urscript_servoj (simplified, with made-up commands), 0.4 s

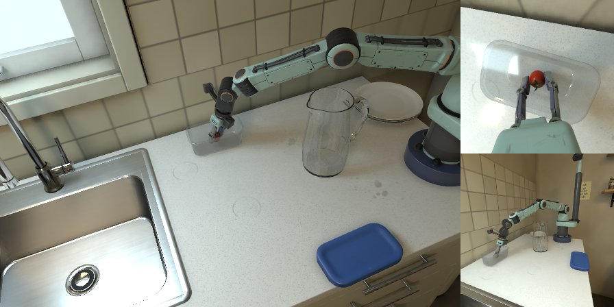R joints 25 76 -8 45 8 41 32, 502 -326 37, 16 -34 -93, -90 -44 0, 27. Camera 688 436 699, -20 -70 -69, -93 36 -9
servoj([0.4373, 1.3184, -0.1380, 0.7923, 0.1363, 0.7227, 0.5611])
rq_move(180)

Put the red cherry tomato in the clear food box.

servoj([0.4401, 1.3557, -0.1374, 0.7596, 0.1361, 0.7187, 0.5639])
rq_move(144)
